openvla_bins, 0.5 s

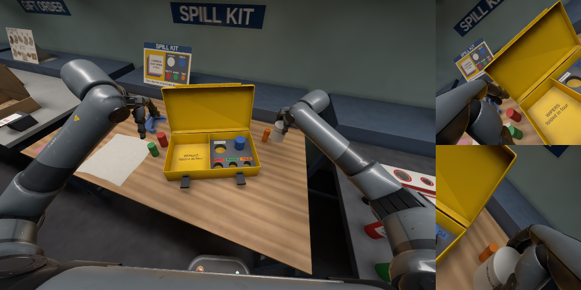R 309 -91 707, 1 67 75, 1 -75 67, 58, tips 17 7 124, 27 82 125, 6 81 125, -13 42 57. L -245 -76 518, 0 67 74, -5 74 -67, 96, tips 17 13 122, 29 -106 123, 6 -107 125, -13 -40 67. Base. Head 3 48. Camera 669, 0 -67 -74

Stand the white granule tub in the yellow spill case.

47 127 122 129 121 120 114 129 127 129 128 128 128 128 128 128 128 129 127 128 128 128 128 128 128 255 128 128 128 128 128 128 128 128 128 128 128 128 128 128 128 128 128
